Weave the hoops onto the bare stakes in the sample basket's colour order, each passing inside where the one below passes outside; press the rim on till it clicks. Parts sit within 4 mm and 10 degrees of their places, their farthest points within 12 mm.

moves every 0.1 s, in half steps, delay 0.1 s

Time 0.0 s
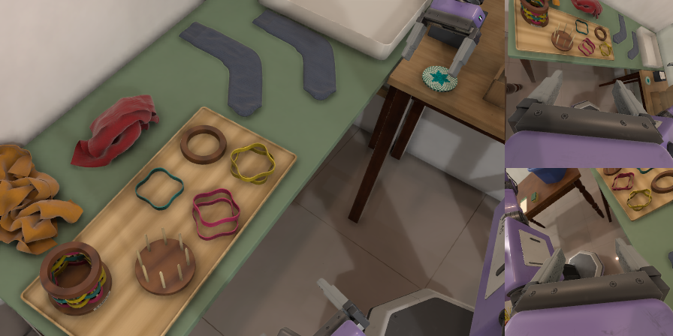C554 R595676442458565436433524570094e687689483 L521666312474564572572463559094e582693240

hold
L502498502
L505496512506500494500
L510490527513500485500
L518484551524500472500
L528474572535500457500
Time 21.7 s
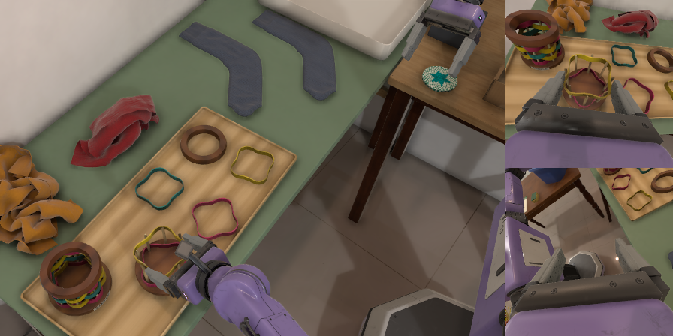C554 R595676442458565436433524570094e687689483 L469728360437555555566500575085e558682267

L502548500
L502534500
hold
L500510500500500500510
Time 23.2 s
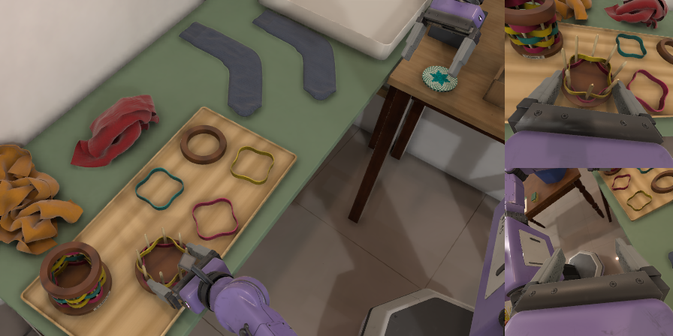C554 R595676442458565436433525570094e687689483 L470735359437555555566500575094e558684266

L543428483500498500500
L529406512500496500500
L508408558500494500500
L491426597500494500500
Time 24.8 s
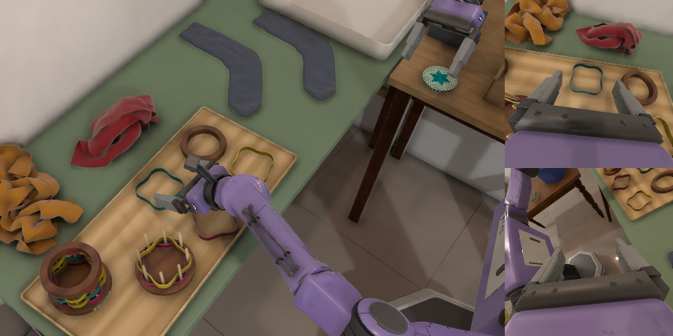C554 R595676442458565436433524570094e687689483 L467729403431554549558500582094e549681308

L500518500
hold
hold
hold
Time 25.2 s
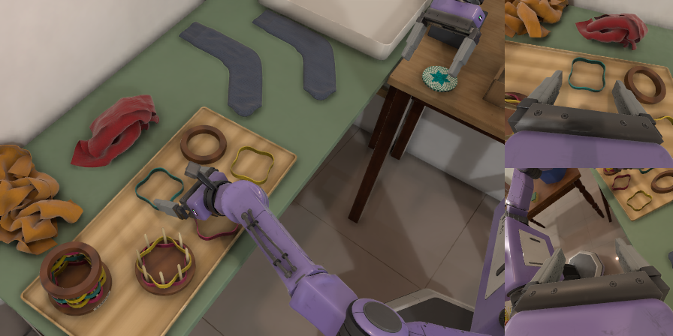C554 R595676442458565436433524570094e687689483 L468733403431554549558500582094e549682308

hold
L496508502
L494518504
L489532509
L483544511
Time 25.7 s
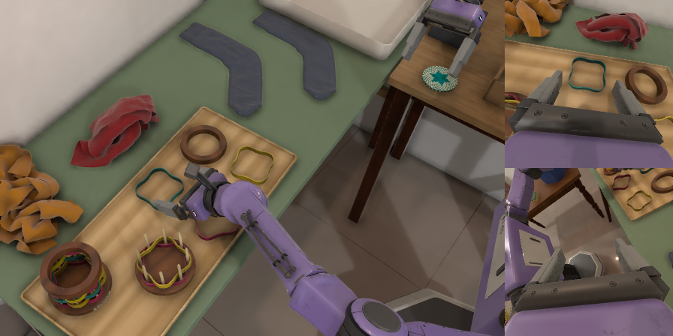C554 R595676442458565436433524570094e687689483 L467734404431554549558500582094e549683309

L477546514
L475540518
L477528516
L483518513
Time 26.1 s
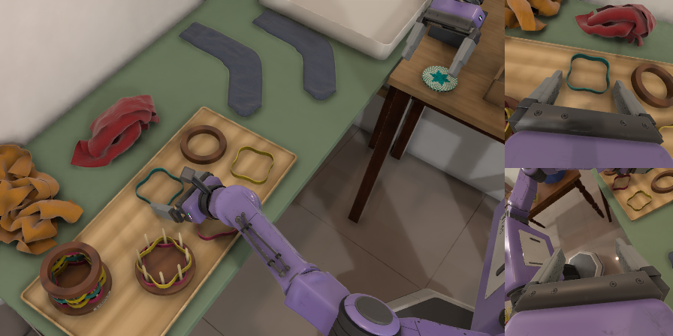C554 R595676442458565436433524570094e687689483 L464741406431554549558500582094e548688314

L488508507
L494504504
hold
hold
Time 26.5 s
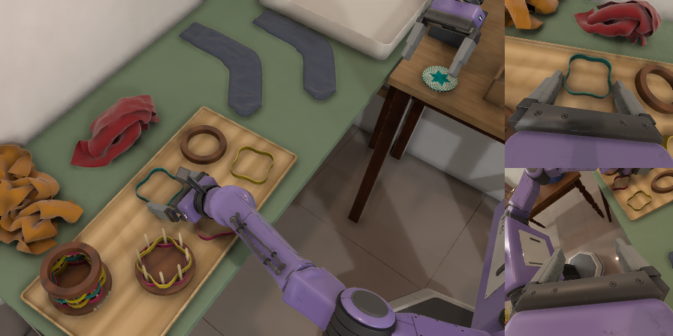C554 R595676442458565436433524570094e687689483 L462742407431554549558500582094e548690316

L500500500
L500500500500502500485
hold
hold
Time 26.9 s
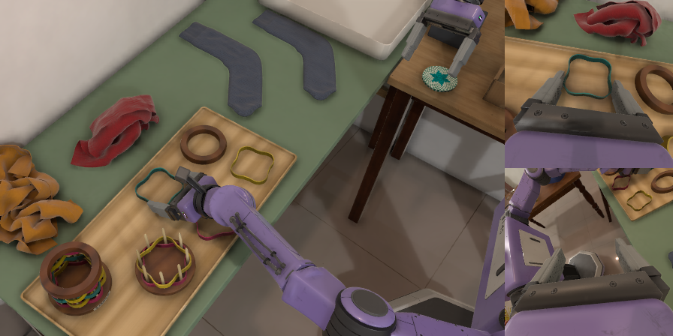C554 R595676442458565436433524570094e687689483 L462742407432554549558500581085e548690316

hold
hold
L500500500500500500493
hold
L500500498500500500504
hold
hold
L500500500
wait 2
L500490500
L500478500500498500500
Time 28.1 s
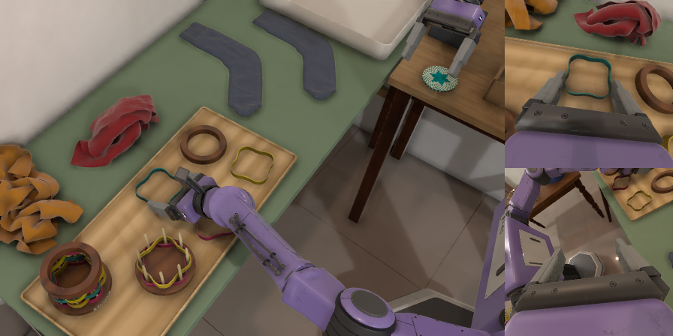C554 R595676442458565436433524570094e687689483 L462742407432554549559500581085e548690316

L500452498500492500500
L498426496500484500500
L497398492500472500500
L499378484500462500500
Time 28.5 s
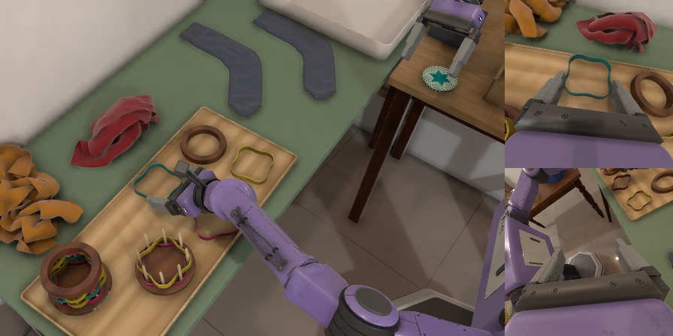C554 R595676442458565436433525570094e687689483 L461733407429554545553500585085e549685316

L503374466500454500500e531420518
L510384443500452502500e534416503
L517408410500450502500
L523432384500450500500
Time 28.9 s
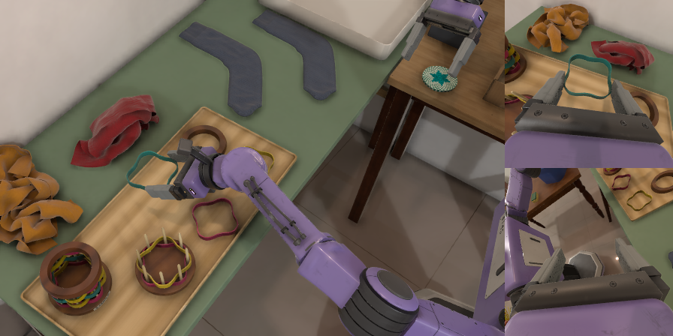C554 R595676442458565436433525570094e687689483 L462716400420554527532500595085e554673317

L528456362500450500500
L531470353500452500500
L531482357500454500500
L530490369500460498500
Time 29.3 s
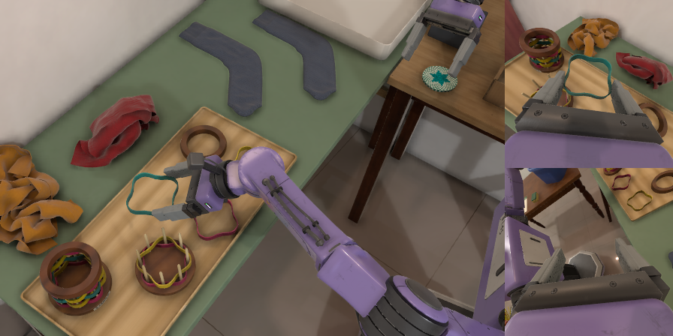C554 R595676442458565436432525570094e687689483 L466709380416553507508499600085e558663307

L526506390498468498500
L521520410498478498500
L516524441
L507518465500492500500
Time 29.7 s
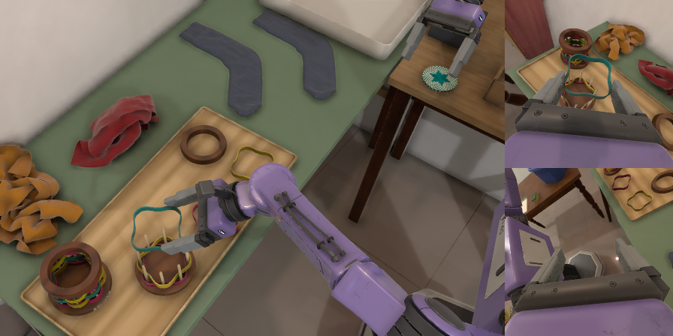C554 R595676442458565436433525570094e687689483 L470711365416554495494500600085e561659300

L505510484
L502506494500498500500
hold
hold
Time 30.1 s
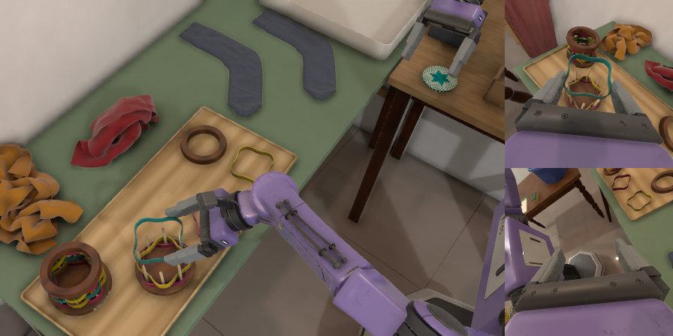C554 R595676442458565436433525570094e687689483 L470712363416554493492500600085e561659299

hold
hold
L500510500
L500522500
L500538500
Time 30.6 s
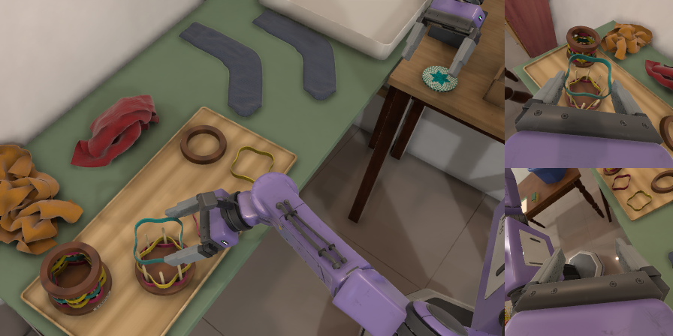C554 R595676442458565436433524570094e687689483 L470713363416554493492500600085e560660299

L500548500
L502548502
L502544500500502500500
L502544500
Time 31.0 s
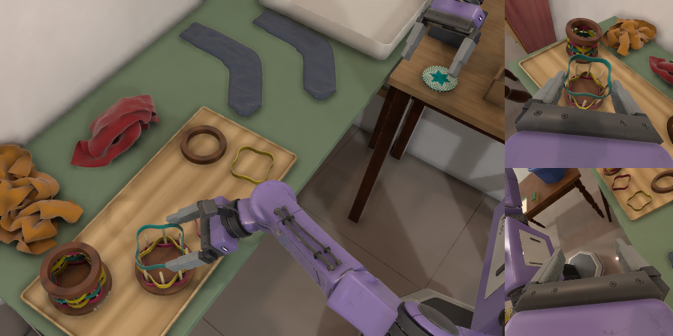C554 R595676442458565436433524570094e687689483 L470720363416554493492500600085e559662300

L500548500
L500554500
L500558500
L500550500
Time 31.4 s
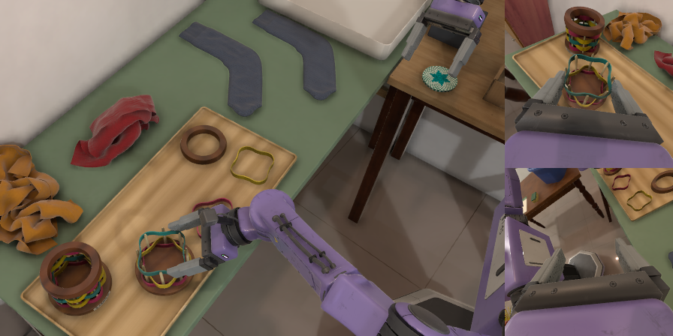C554 R595676442458565436433524570094e687689483 L470728363416554494493500600085e557665301

L500538500
L500522500
L500512500500500500510
hold
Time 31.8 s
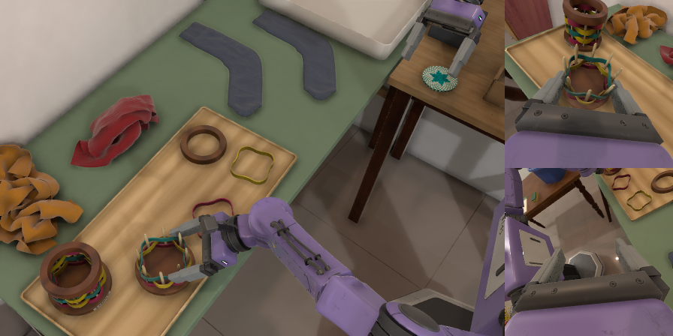C554 R595676442458565436433524570094e687689483 L470733363416554494493500600089e556666301

hold
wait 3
L510496499
L520490500
L544478505
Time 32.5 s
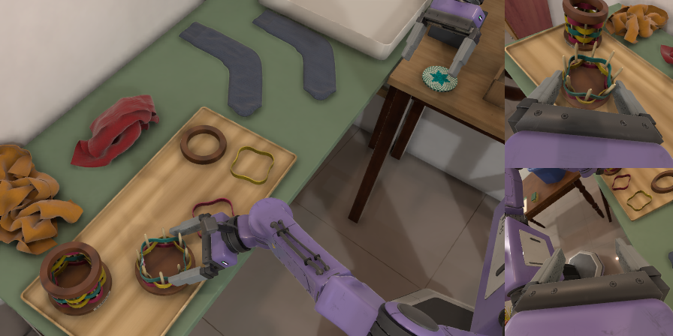C554 R595676442458565436433525570094e687689483 L471733363416554494493500600094e556666301

L565470515
L583468542500506500500
L594476571500514500500e526462524
L594486599500520498500
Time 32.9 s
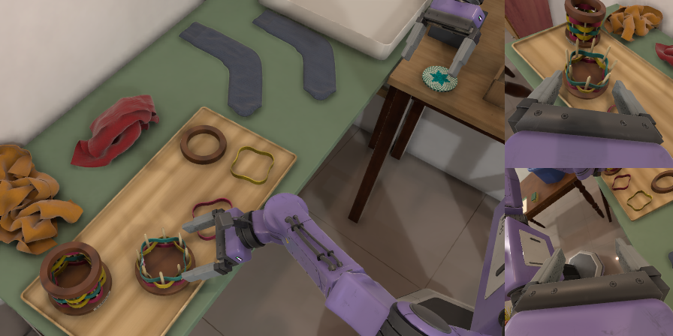C554 R595676442458565436433524570094e687689483 L480729366416554495494500600094e559661301

L591496615500524498500
L588502626500526498500
L586506630500528498500
L584506632500528498500
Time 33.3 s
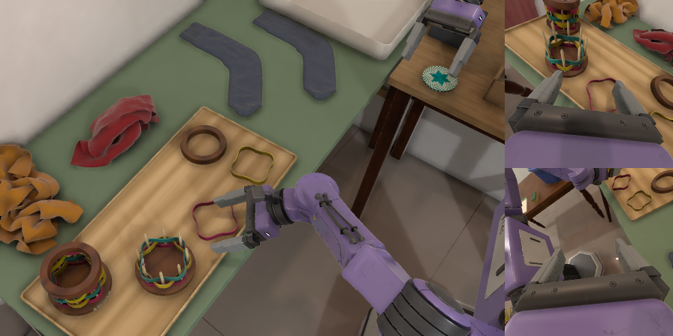C554 R595676442458565436433525570094e687689483 L494728383416554505506500600094e561659310

L584506634500528498500
L584506634500528500500
L584506632500528500500
L580506622500526500500e517510571
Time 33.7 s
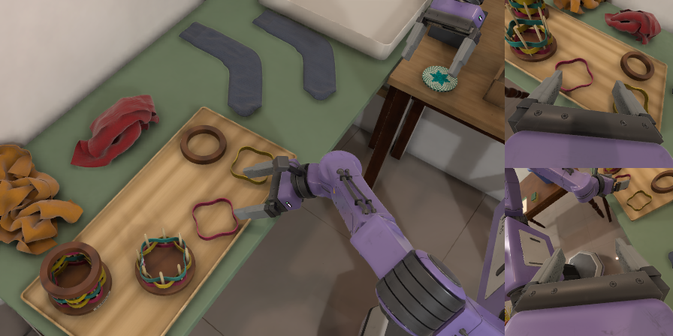C554 R595676442458565436433524570094e687689483 L507729403418555517521500598094e563660321

L573506611500524498500e519512565
L561516590500520498500
L547522571502516500500
L529524544502510500500
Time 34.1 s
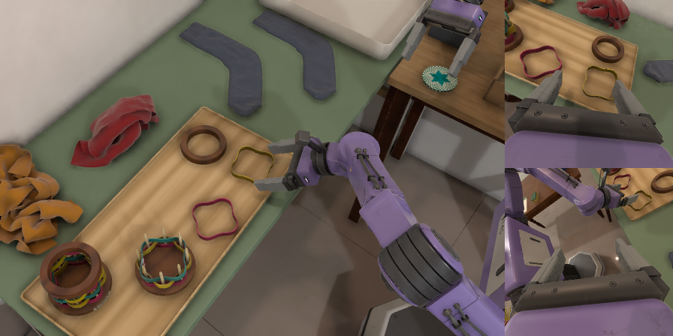C554 R595676442458565436433524570094e687689483 L518730419421555526532501595094e566662331

L516518525
hold
L502504504500502500500
hold
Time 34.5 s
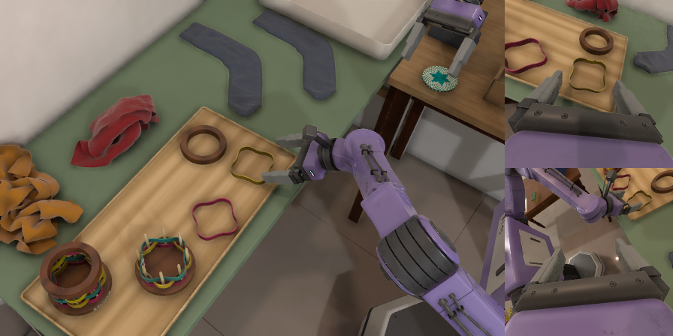C554 R595676442458565436433524570094e687689483 L521733424422555529535500594094e566664333

hold
hold
L496508500
L494518500
L486532505
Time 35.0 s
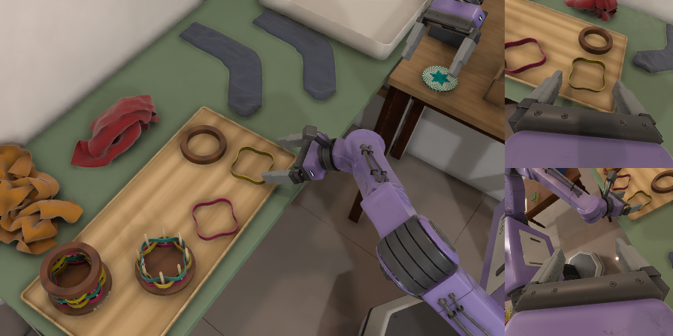C554 R595676442458565436433524570094e687689483 L521733424422555530536500593094e565665333

L483544507500502500500
L475544510
L473538510
L475528510
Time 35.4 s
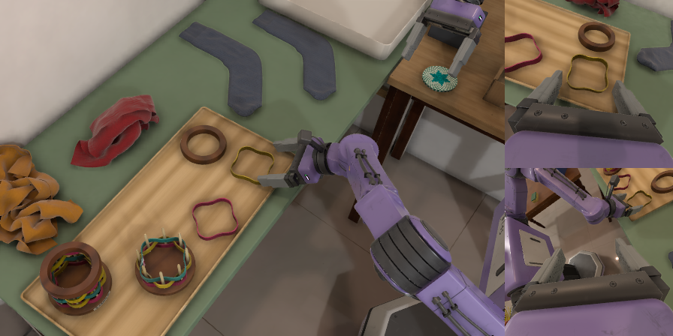C554 R595676442458565436433524570094e687689483 L518739425422555530536500593094e564669335

L481518508
L488510505
L492504503
hold
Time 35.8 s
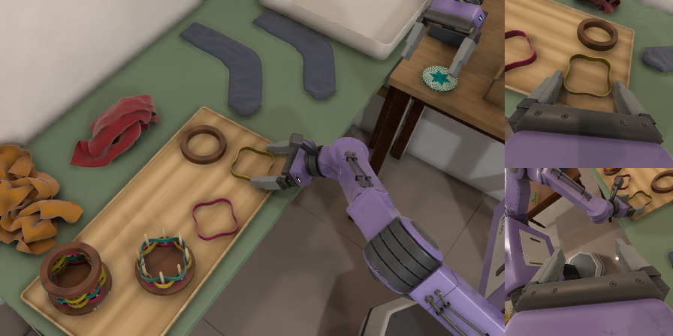C554 R595676442458565436433524570094e687689483 L515742426422555530536500593094e563671336

L498500500
hold
L500500500500500500485
hold
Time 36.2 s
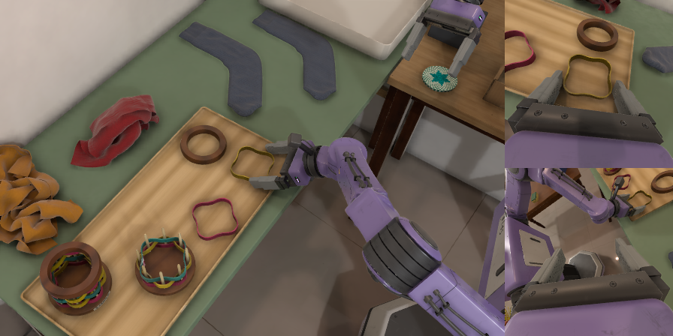C554 R595676442458565436433524570094e687689483 L515742426422555530536500593093e563672336

hold
hold
L500500500500500500493
L500500500500500500504
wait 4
L500490500
L500478500
L500450500500502500500
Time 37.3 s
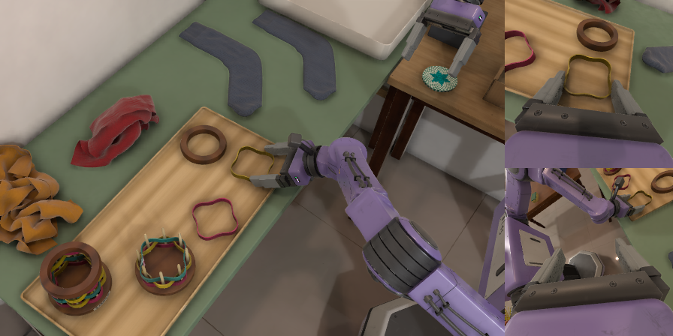C554 R595676442458565436433525570094e687689483 L515742426422555530536500593085e563671336

L500424498500506500500
L498396494500510500500
L491378485500512500500
L475378464500516500500
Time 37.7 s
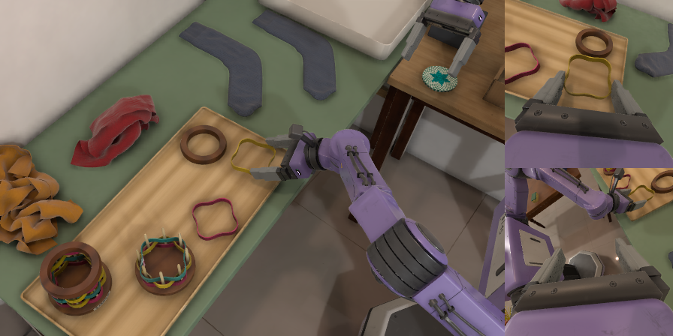C554 R595676442458565436433525570094e687689483 L515731426423555533539500592085e563665331

L457392437500516500500e492454396
L441422410500518500500e485470379
L428450391500516500500
L423472382500516500500
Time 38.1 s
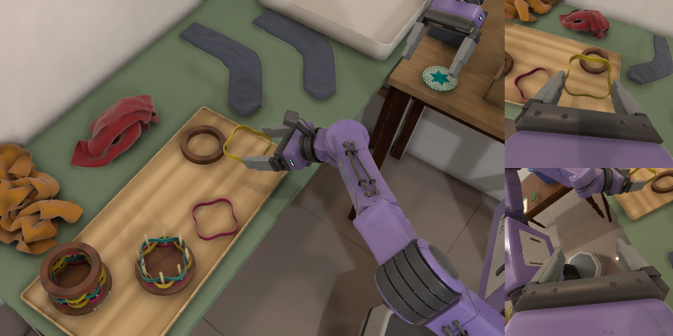C554 R595676442458564436433525570094e687689483 L508715417426555539547500588085e561660314

L418480378500514500500
L418486376500514500500
L418486376500514500500
L418486376500514500500
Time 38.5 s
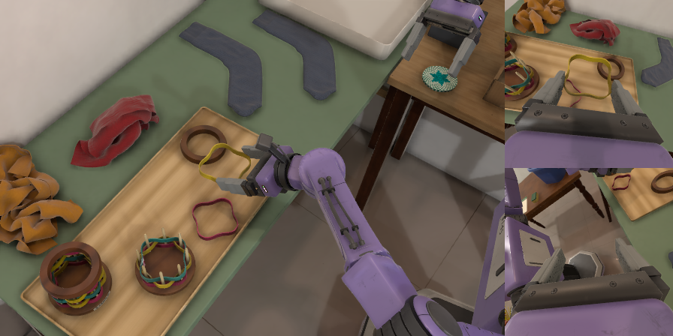C554 R595676442458565436433525570094e687689483 L496712399429555545554500584085e559662294

L418488376500514500500
L418488376500514500500
L420488378500514500500
L425490385502514500500
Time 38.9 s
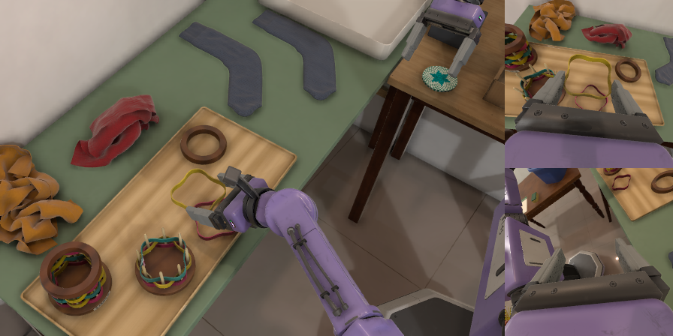C554 R595676442458565436433525570094e687689483 L483710380433555550560500580085e559668278

L432496395502512500500
L441508410
L452518427500506500500
L466520450
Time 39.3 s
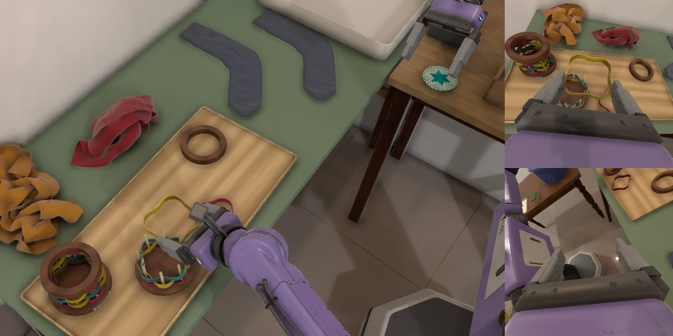C554 R595676442458565436433524570094e687689483 L473710365437555554565499576085e560674269

L480514471
L491508487
hold
hold
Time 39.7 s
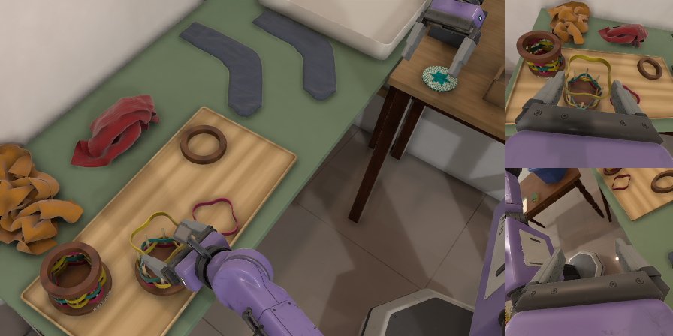C554 R595676442458565436433524570094e687689483 L469712360437555555566500575085e560676267

L500500498
hold
hold
L500500500
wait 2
L500508500
L500518500
L500534500500502500500
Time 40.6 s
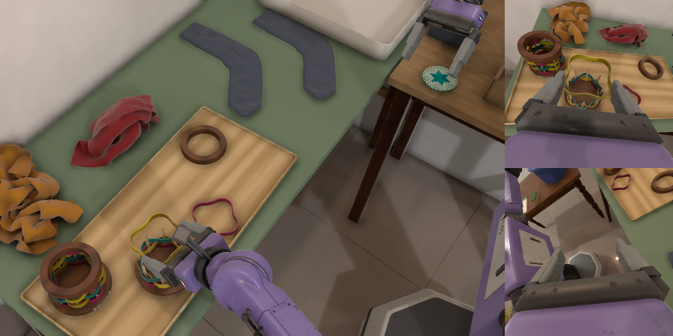C554 R595676442458565436433524570094e687689483 L469713360437555555566500575085e560677267

L500546500
L500548500
L500544500
L500538500
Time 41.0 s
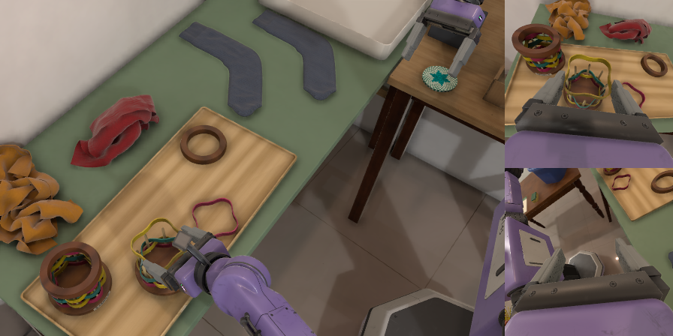C554 R595676442458565436433524570094e687689483 L469719360438555555566500575085e559679267

L502538500
L502542500
L500544500
L500540500
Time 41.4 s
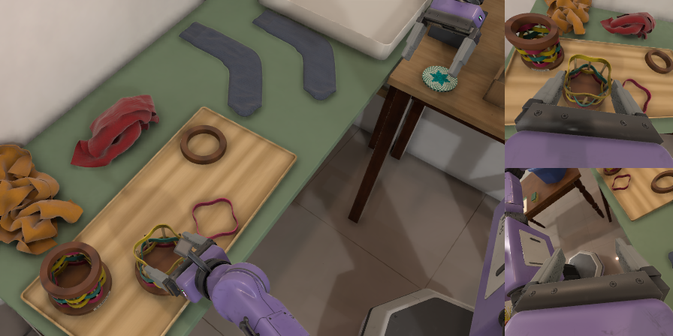C554 R595676442458565436433524570094e687689483 L469725360438555555566500575085e558680268

L500530500
L500518500
L500510500500500500510
hold
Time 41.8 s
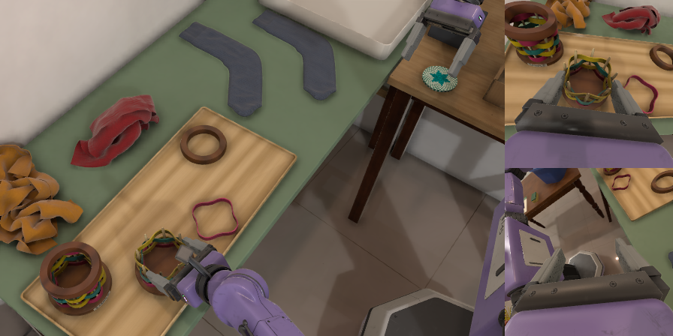C554 R595676442458565436433524570094e687689483 L469729360438555556566500575085e558681268

hold
hold
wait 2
L508496493
L517488487
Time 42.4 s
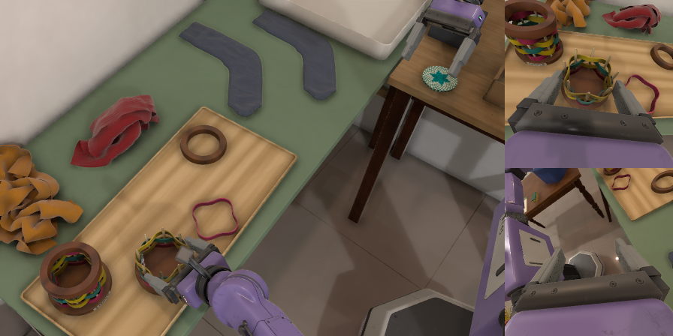C554 R595676442458565436433524570094e687689483 L469730360438555555566500575094e558681268

L534476471
L549464462500502500500
L556452474500512500500
L556444500500524502500
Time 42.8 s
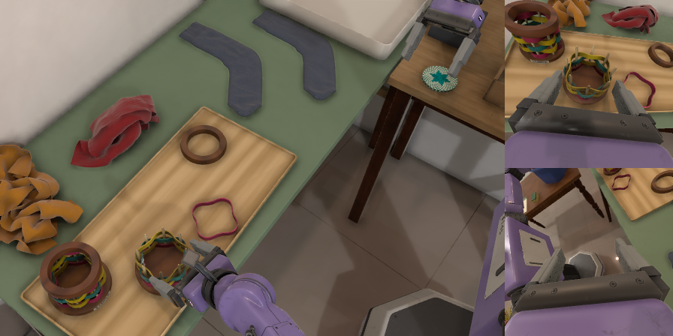C554 R595676442458565436433525570094e687689483 L474726356438555556566500575094e562681261

L553450538500536500500
L551462570500546500500
L551472590502550500500
L554482598502554502500
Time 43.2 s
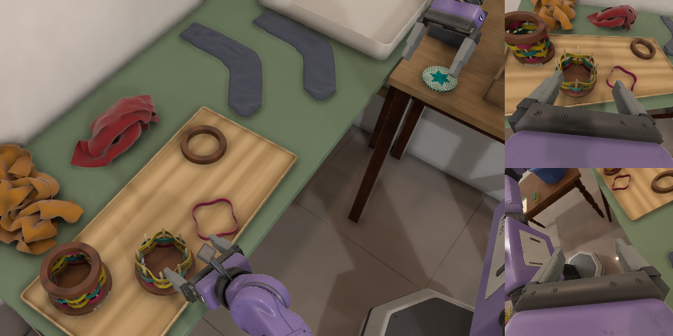C554 R595676442458565436433524570094e687689483 L482719361448555566579500562094e563682260

L551492594502554502500
L549506585502554502500
L540528571502542500500
L530550556502528500500
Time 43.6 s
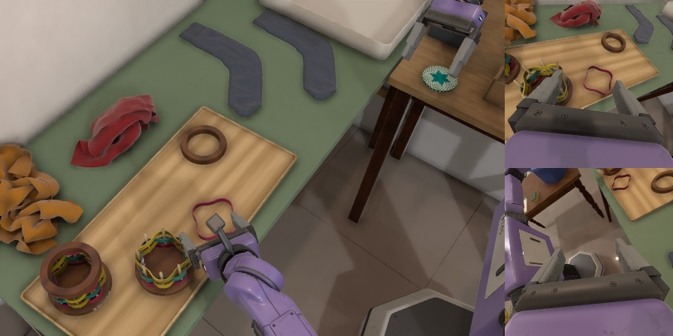C554 R595676442458565436433524570094e687689483 L490719374468554578593500538094e558685266

L521570537502516500500
L511576519
L505562508
L502540502
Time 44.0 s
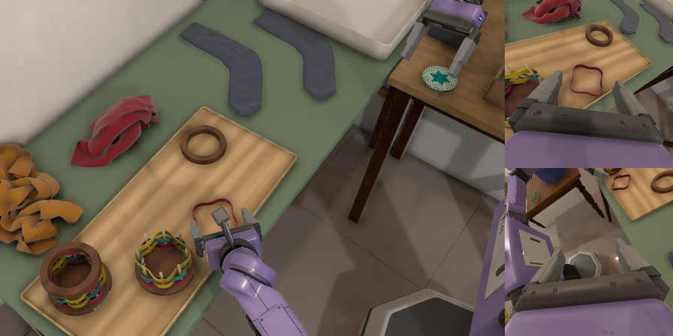C554 R595676442458565436433524570094e687689483 L493728380476554581596500529094e555690268

hold
L502508500
hold
hold
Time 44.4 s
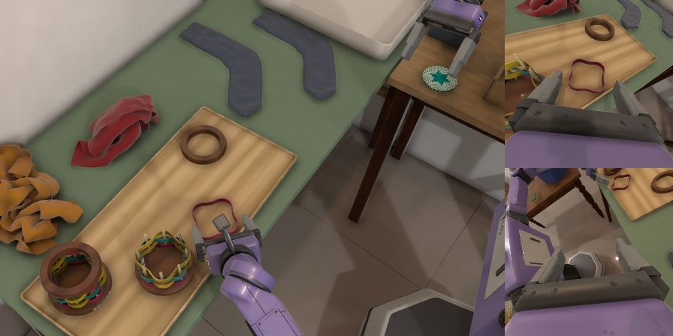C554 R595676442458565436433524570094e687689483 L493732380476554581596500529094e555691268

hold
hold
L498508502
L496516506
L495532512500498500500
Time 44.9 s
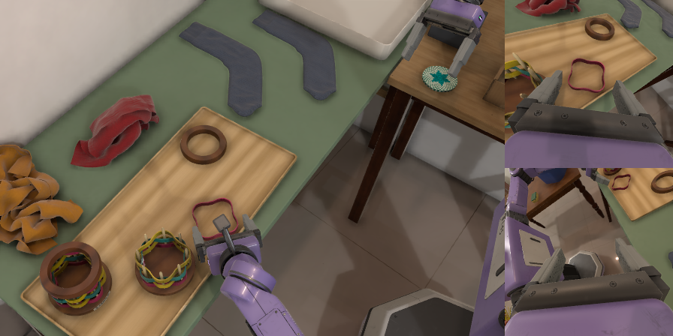C554 R595676442458565436433524570094e687689483 L493732380476554581596500529094e555691269

L493542519
L492544525
L492538529
L492526527
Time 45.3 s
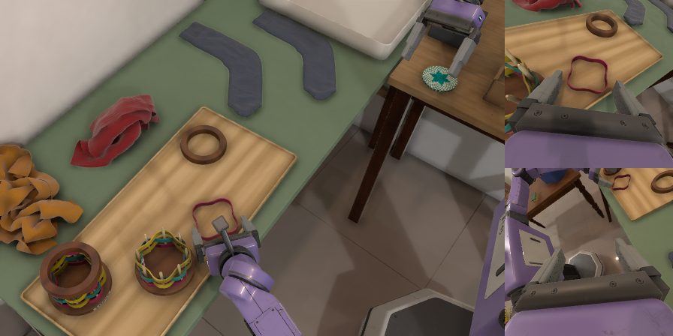C554 R595676442458565436433524570094e687689483 L492738383475554581596500530094e553693272

L494518521
L495510512
hold
L498502504
